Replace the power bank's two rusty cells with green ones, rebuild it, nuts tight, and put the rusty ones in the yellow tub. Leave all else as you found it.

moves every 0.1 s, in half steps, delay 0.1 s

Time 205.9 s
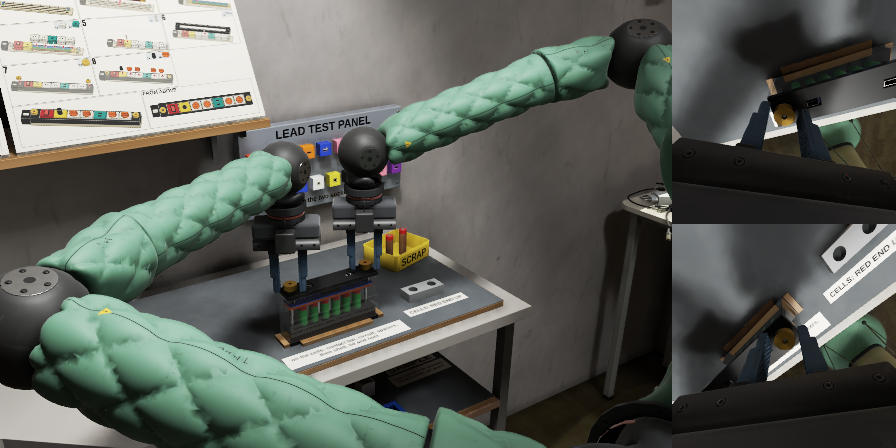C523 R509630520500600500600500507033e631539536 L476630500500600500600500510033e427575384

R503496497500392500500e495544519 L502496499500392500500e507486508
R501498497500392500500 L501496497500392500500
R499496498500392500500e491540516 L501496497500392500500e505488509
R499498498500392500500 L501498497500392500500
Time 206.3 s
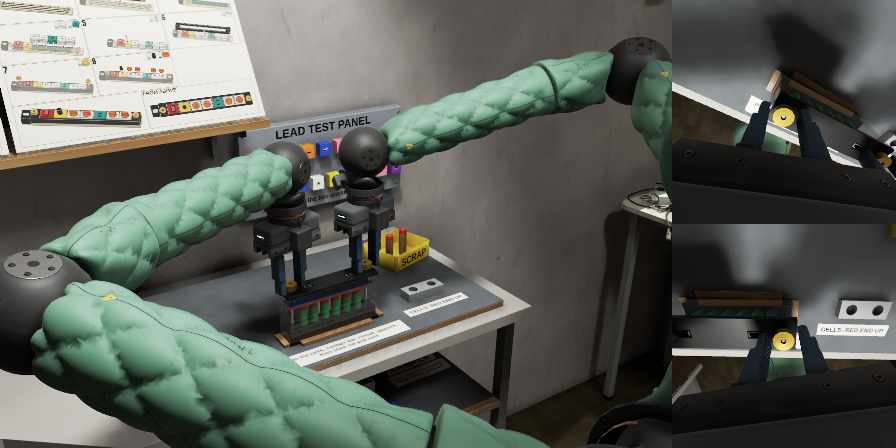C523 R510630520500600500564500577033e632547539 L477630500500600500562500578033e428571384

R501496497501392502500 L502496499500392500500e507484508
R501498497500394500500e492536514 L501498497500394500500
R502498499500394500500 L502494499501394502500
R501498497500392500500e490536512 L501496497500392500500e506488510
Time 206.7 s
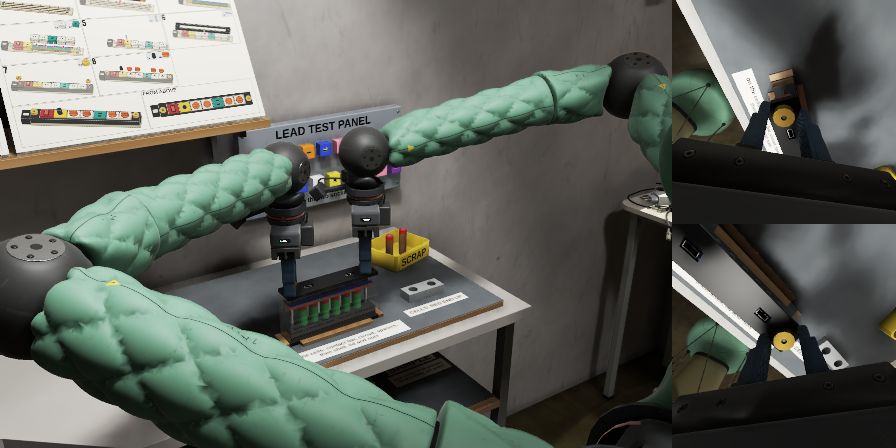C523 R510630520500600500490500600033e633554542 L477630501500600500488500599033e429566383

R501498497500390500500 L501498497500390500500
R501496497500390500500e489532511 L499496498500390500500e510484509
R501498497500394500500 L501498497500394500500
R502498499500392500500e490530508 L501496497500392500500e510482509
